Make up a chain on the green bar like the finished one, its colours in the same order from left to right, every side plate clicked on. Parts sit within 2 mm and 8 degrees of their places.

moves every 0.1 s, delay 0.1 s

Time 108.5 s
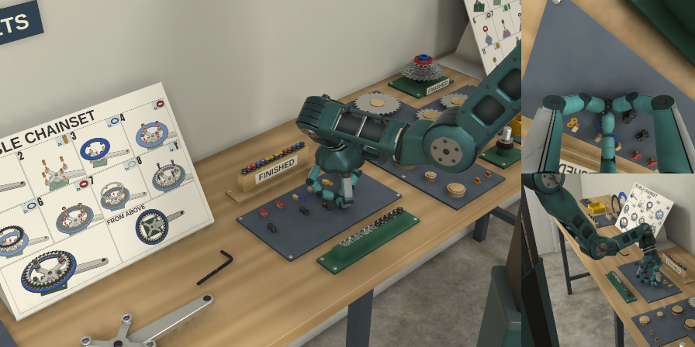C533 R539706537500600500429500430013t500485637i513508637m487508637e581640489

Rt500501498i498499498m502499498
Ri500500498
Rt500502499
Rm501499499
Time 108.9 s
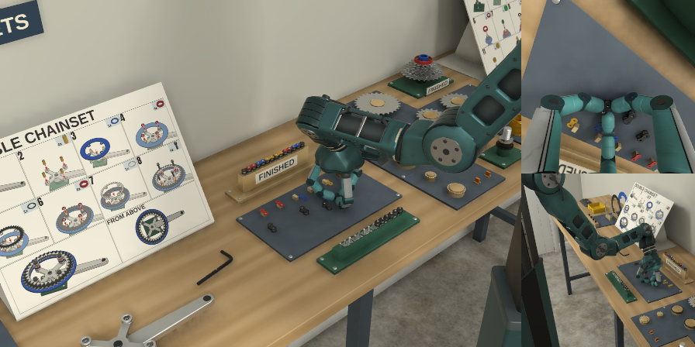C533 R539707537500600500429500430013t500485636i513507636m488507636e581640489

hold
hold
R500498501
R500496500500499500500
R500492499500498500500
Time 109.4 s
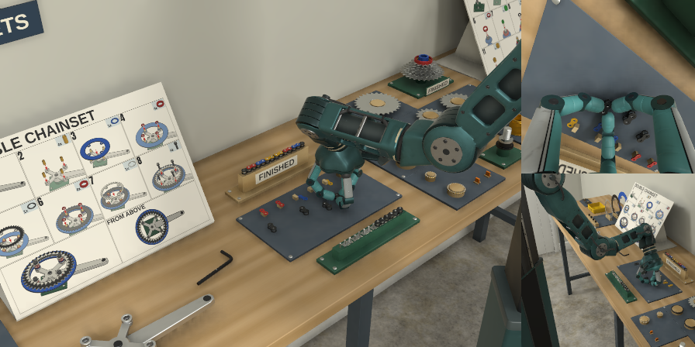C533 R539706537500600500429500430013t500485636i513507635m487507636e581640489

R501488496500495500500
R504485489500487500500
R508485482500478500500
R511486473500467500500i500499500m501499499
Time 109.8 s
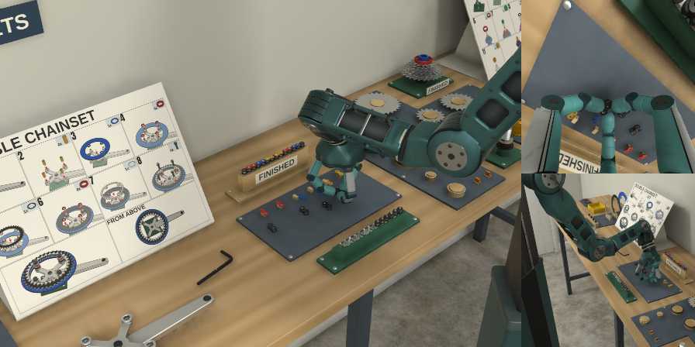C533 R540701534500600500439500420013t500485636i513507635m487507636e587644484

R513488466500458500500
R515491462500452500500
R517495460500449500500
R516498461500451500500
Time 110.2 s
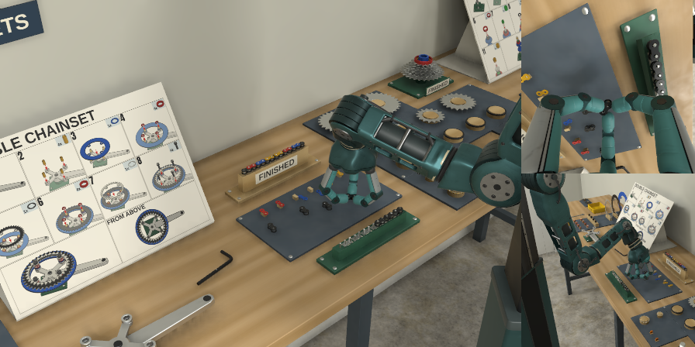C533 R546696519500600500499500400013t500485636i513507636m487507636e607650471

R514500465500456500500
R511501473499465500500
R508502480499474500500
R504502489499485500500
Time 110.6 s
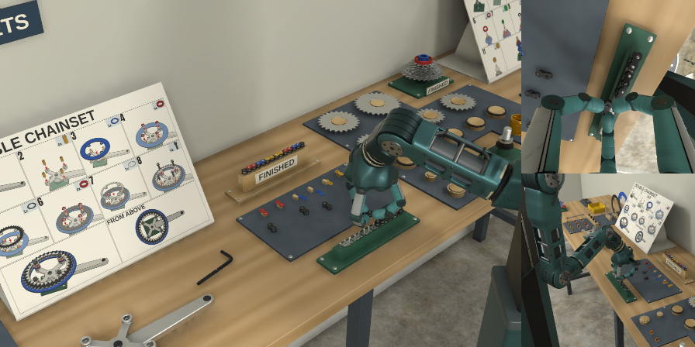C533 R551696507500600500551500414013t500485636i513507636m487507636e619651465

R502502495500493500500
hold
hold
R500500500
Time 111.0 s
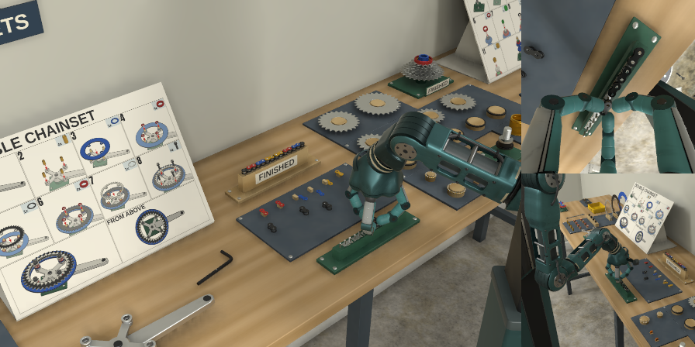C533 R553697504500600501564500423013t500485636i513507636m487507636e623650463

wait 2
R500501500
R500502500
R500503500
R500503500
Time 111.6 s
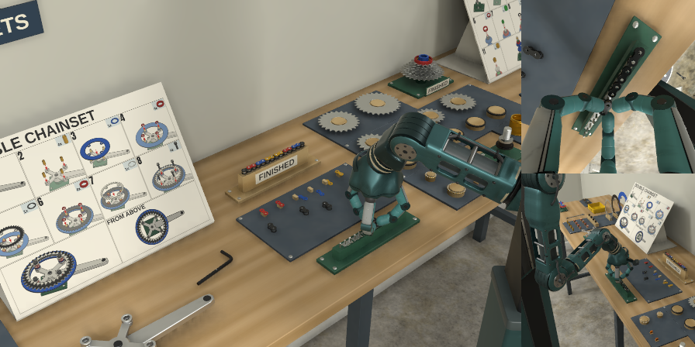C533 R553697503500600500563500423013t500485636i513507636m487507636e623650464

hold
R500501500
hold
hold
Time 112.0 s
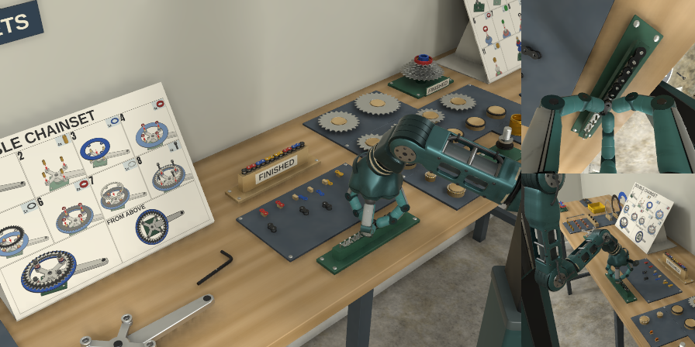C533 R553698503500600500563500423013t500485636i513507636m487507636e623650463

hold
R500502500i500499500m500498499
R500504500i500499500m500498499
R500505500i500499500m500498499
R500504500t500502499i500499500m501498499
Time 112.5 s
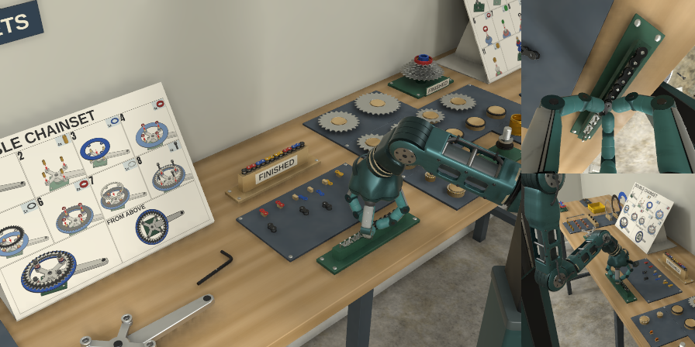C533 R553699503500600500563500423013t500485636i513508636m487507636e624650463

Ri500499500m501498499
Ri500499500m501498499
Ri500499500m501498499
Ri500499500m501498499
Rt500501500i500499500m500499500
hold
Rt500499500i501500500m499500500
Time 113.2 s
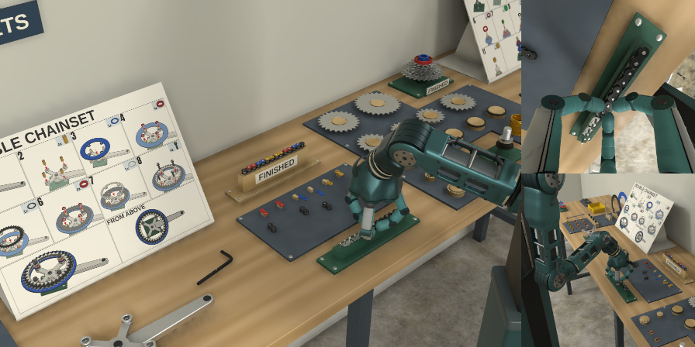C533 R553700503500600500563500423013t500485636i513508636m487507636e624650463

Rt500498500i501501500m499501500
Rt500497500i502501500m498501500
Rt500497500i503502500m497502500
hold
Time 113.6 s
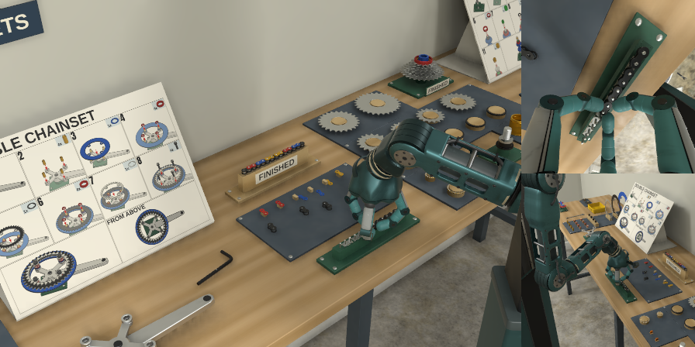C533 R553700503500600500563500423016t500483636i514508636m486508636e624650463

Rt500498500
hold
R500499500
R500496500
R500493501
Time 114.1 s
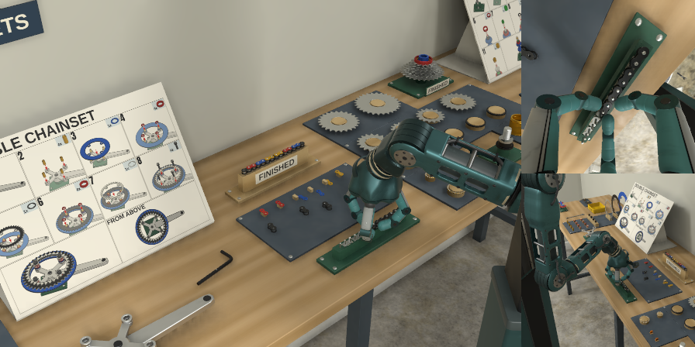C533 R553700503500600500563500423022t500480636i516510636m484509636e624650463

R500491501500501500500m499500500
R498492502500504500500
R496495505500509500500
R492498511500518500500
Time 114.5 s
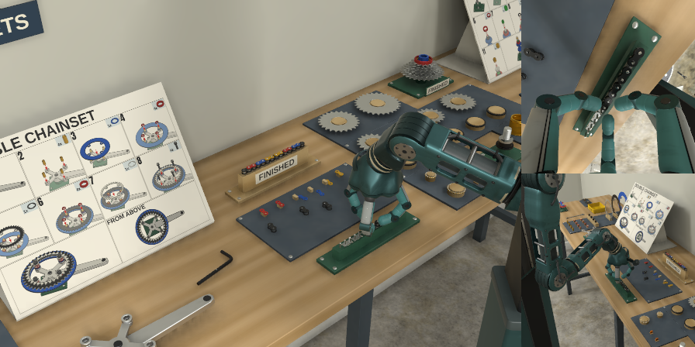C533 R552696504500600500560500420022t500480636i517510636m483510636e622651464

R488500516500527500500
R483501522500536500500
R479502526500544500500
R476503529500549500500
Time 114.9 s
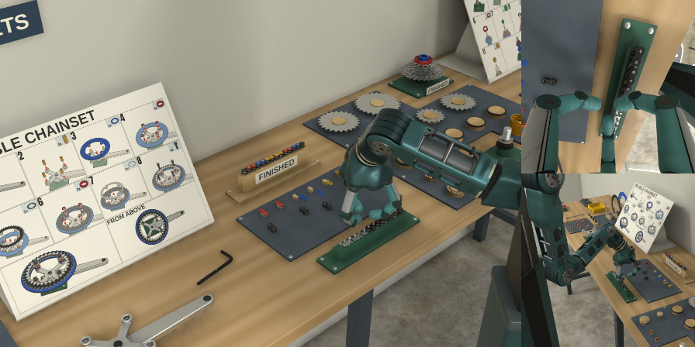C533 R547696510500600500528500404023t500480636i517510636m483510636e612651468

R476505531500551500500
R478507530500549500500
R480508526500544500500
R485508520501534499500
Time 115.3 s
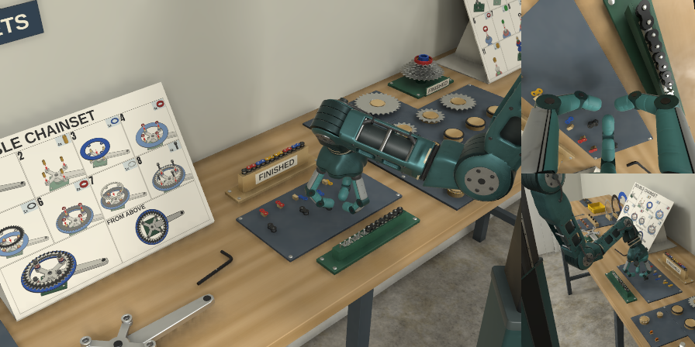C533 R537699523500600499456499410023t500480636i517510636m483510636e589646479

R490507514501525499500
R494505508500515500500
R497503503500507501500
R499502501
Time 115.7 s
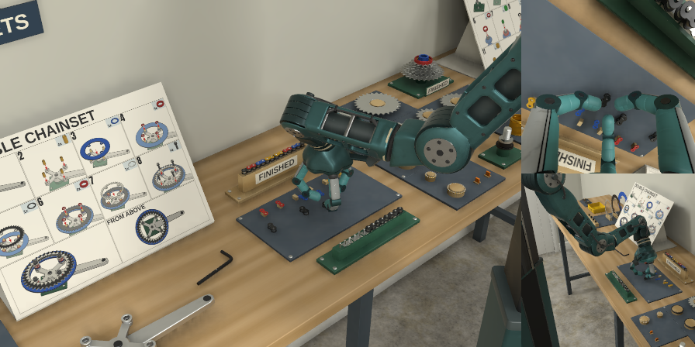C533 R532702530500600500425500434023t500480636i517510636m483510636e577639487

R500501500500500500500
hold
hold
hold
R501503500
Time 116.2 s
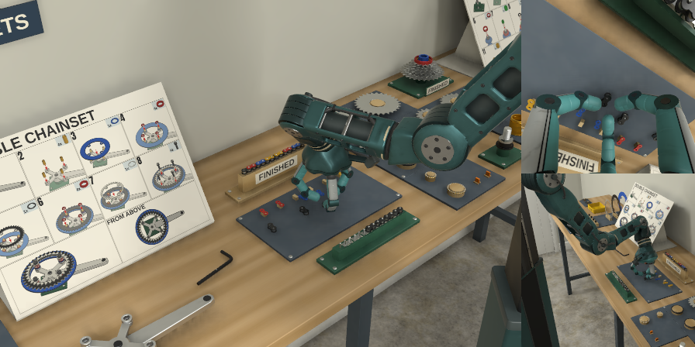C533 R532702530500600500424500436023t500480636i517510636m483510636e576638488

R501507500
R501509500
R500509500
R500507500
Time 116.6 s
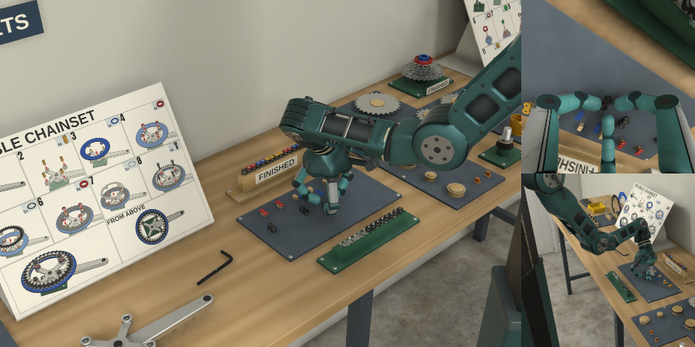C533 R532704530500600500424500435023t500480636i517510636m483510636e576638488

R500504500
hold
hold
Rt500503500i498499500m502499500
Rt500505500i496498500m504498500
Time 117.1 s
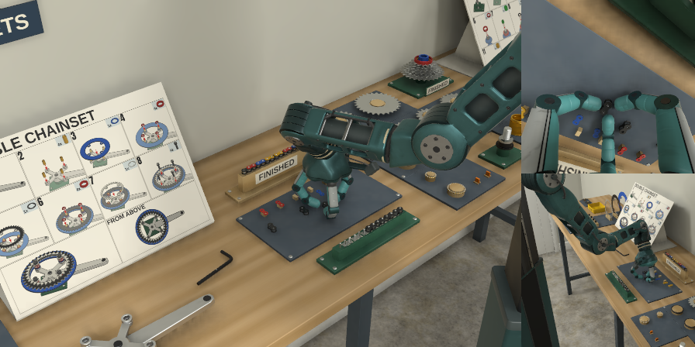C533 R532706530500600500424500435022t500480636i517510636m483510636e576638488

Rt500505500
Rt500504500i496498500m504498500
Rt500504500i496498500m504498500
Rt500499500i499500500m501500500
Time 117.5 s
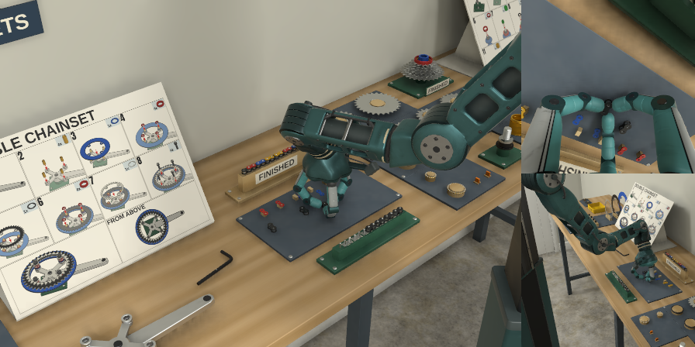C533 R532706530500600500424500435014t500485637i513508637m487508637e576638488

Rt500501498i498499498m502499498
hold
Rt500503498i497498498m502499498
Rt500502499m502499499
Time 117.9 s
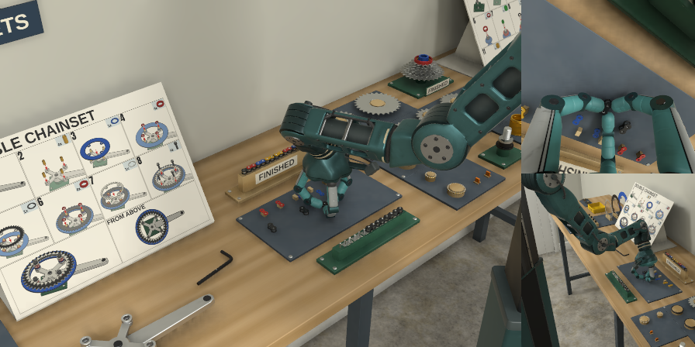C533 R532706530500600500424500435013t500485636i513507636m487507636e576638488

hold
hold
R500498500
R500496500
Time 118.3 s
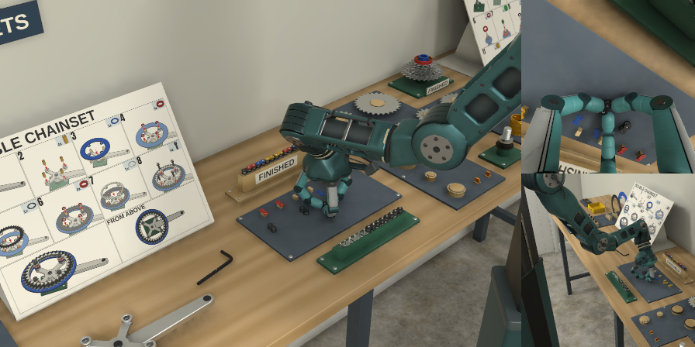C533 R532706530500600500424500435013t500485636i512507636m487507636e576638488

R501492499500498500500
R502489497500495500500
R504487491500488500500
R507486486500480500500
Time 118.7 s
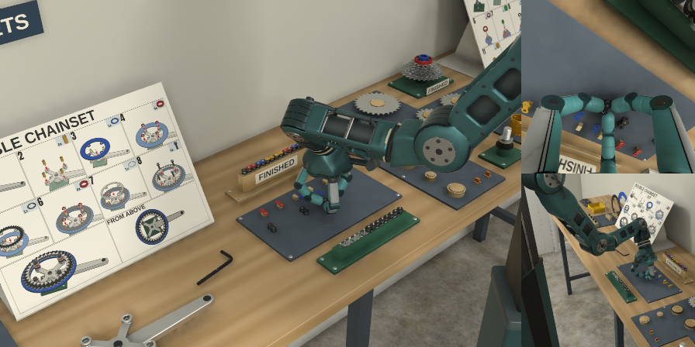C533 R532703529500600500426500433013t500485636i512507636m487507636e578639487

R511487479500470500500
R514488473500461500500
R516491469500454500500
R517493466500450500500
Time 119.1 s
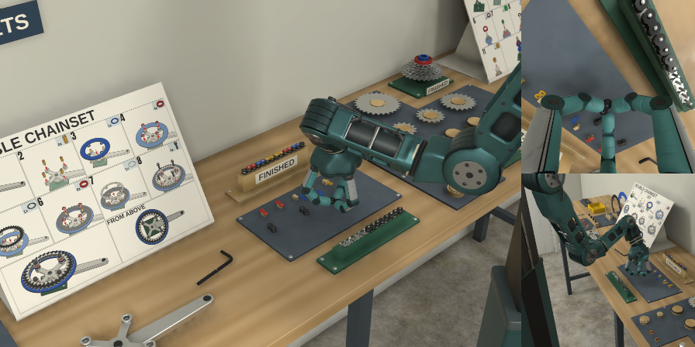C533 R537697519500600500468500405013t500485636i512507636m487507636e595648475

R517496466500449500500
R517499468500451500500
R514501473500459500500
R511501479500467500500
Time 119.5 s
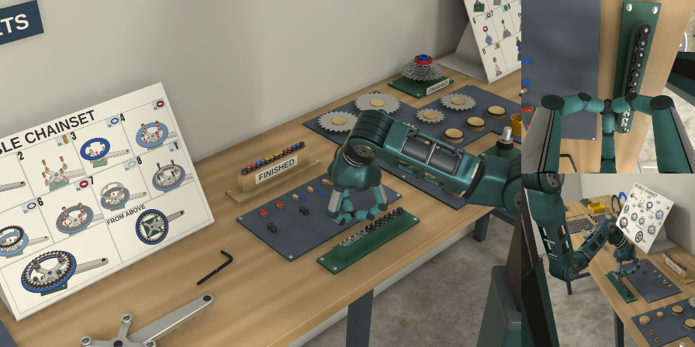C533 R544696507500600500533500405013t500485636i512507636m487507636e611651469

R507502486499477500500
R504502492499487500500
R502502496500494500500i498498498m501498499
R501501499500498500500i498498498m501498499
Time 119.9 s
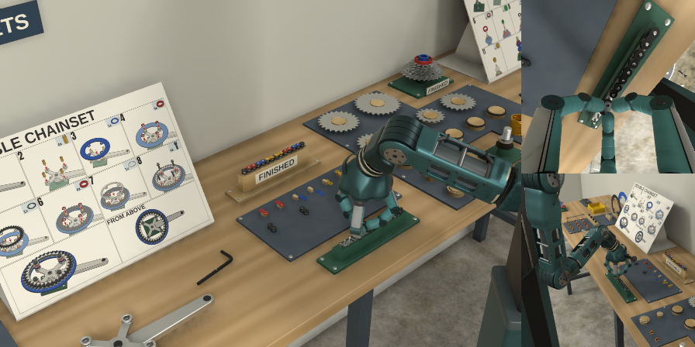C533 R548696500500600500565500424013t500485636i512507636m487507636e621651465

Ri498498498m501498499
Ri498498498m501498499
Ri498498499m501498499
Ri498498499m501498499
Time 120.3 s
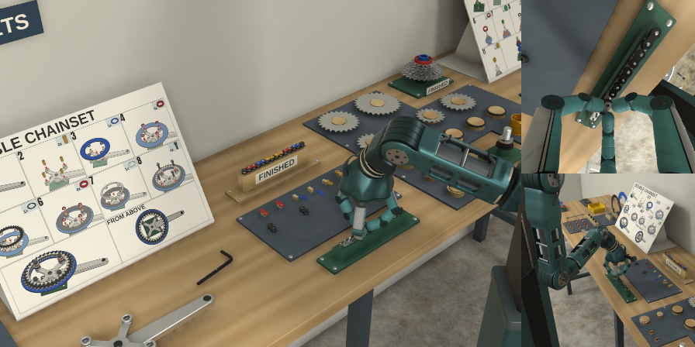C533 R548697500500600500566500424013t500485636i512507636m487507636e621651465

Ri498498499m501498499
Ri498498498m501498499
Ri498498498m501498499
R500501499500502500500i498498498m501498499
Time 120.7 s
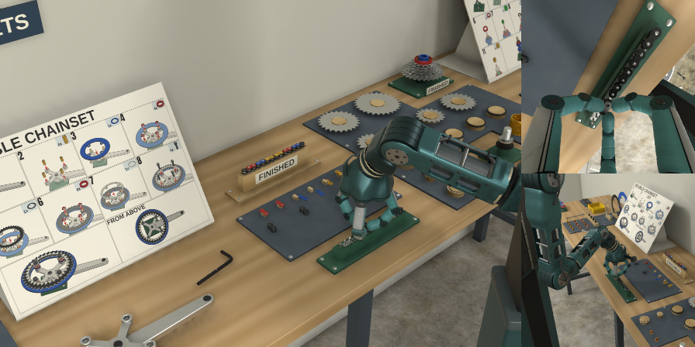C533 R548697500500600500565500424013t500485636i512507636m487507636e621651465

R500502499500503500500i498498498m501498499
R500502499500502500500i498498498m501498499
R500503500i498498499m501498500
Ri498498499m501498499
